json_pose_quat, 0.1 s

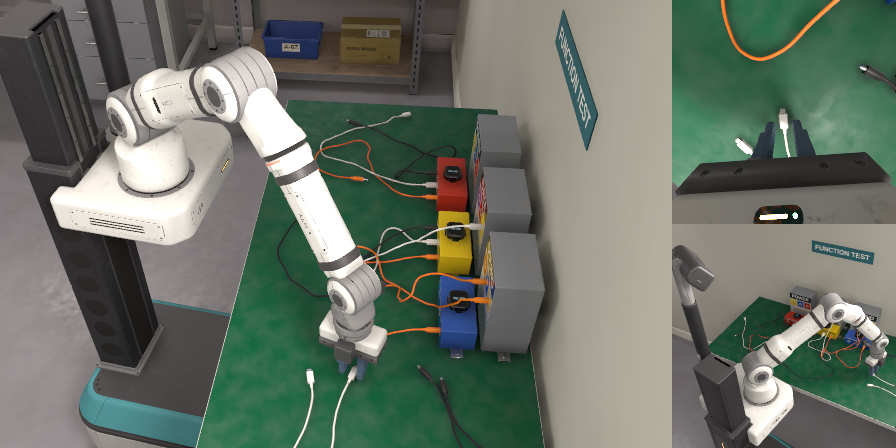R 568 -316 26, 0 0 -100, 98 -21 0, 25. Base. Camera 719 -1058 1090, -17 71 -68, 97 23 0
{"arm": {"position": [0.568, -0.316, 0.026], "rotation": [0.002, -0.777, -0.630, 0.000], "gripper": 0.025}, "base": [0.000, 0.000, 0.000]}

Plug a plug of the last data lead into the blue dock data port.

{"arm": {"position": [0.569, -0.316, 0.015], "rotation": [0.001, -0.777, -0.630, 0.000]}}
